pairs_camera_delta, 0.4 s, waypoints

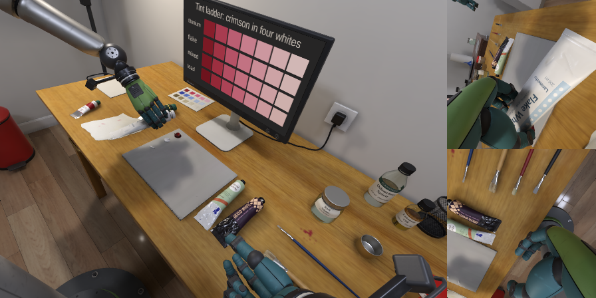R 15 158 315, -56 -34 75, 9 88 46, 40, tips 15 19 124, 24 74 126, 6 74 125, -10 40 66, -22 39 60. L -235 -95 712, 28 54 79, -49 -63 60, 35, tips 15 -23 124, 20 -72 125, 4 -73 125, -12 -73 121, -28 -71 109. Camera 520, 13 -72 -68

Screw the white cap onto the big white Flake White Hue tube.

R: position x=+8 y=+7 z=-14 grip=+1 thumb thumb_x=+0 thumb_y=+1 thumb_z=+0 index index_x=+0 index_y=+0 index_z=+0 middle middle_x=+0 middle_y=-1 middle_z=+0 ring ring_x=+0 ring_y=+0 ring_z=+0 little little_x=+0 little_y=+0 little_z=+0 | L: position x=-17 y=-1 z=+39 rotation rx=+2.0 ry=-9.6 rz=-5.9 grip=-15 thumb thumb_x=-2 thumb_y=-20 thumb_z=-5 index index_x=+0 index_y=+6 index_z=-1 middle middle_x=+0 middle_y=+6 middle_z=-2 ring ring_x=+1 ring_y=+5 ring_z=-1 little little_x=+0 little_y=+0 little_z=+0
